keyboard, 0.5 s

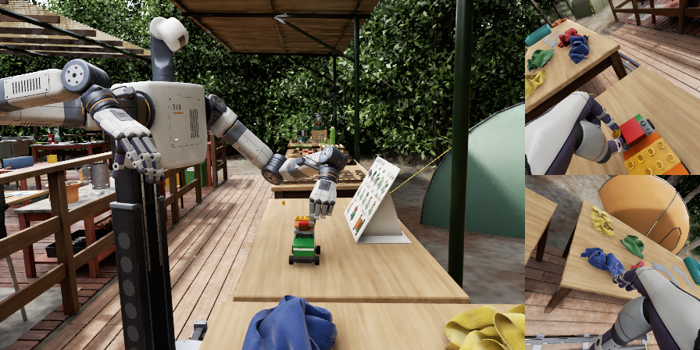R -259 112 803, 0 100 0, 88 0 -47, 96, tips 15 -12 123, 21 106 124, 4 106 125, -13 107 122, -28 104 102. L 143 339 1207, -20 98 4, 27 1 96, 5, tips 15 -31 124, 16 -57 126, 7 -45 64, -10 -43 57, -22 -41 52. Base. Camera 468, -1 15 99, 100 4 0

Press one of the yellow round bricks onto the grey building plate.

L> d3 r4 x5
